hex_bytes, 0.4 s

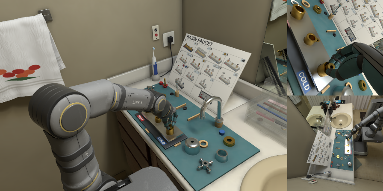R 41 550 621, 0 100 0, 59 0 81, 12, tips 13 28 104, 20 52 105, 5 52 105. Base. Camera 630, -6 54 84, 99 11 0

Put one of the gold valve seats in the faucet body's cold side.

8007FC80A800800800FFF7F87DC80180780E7FF80380D804800800800
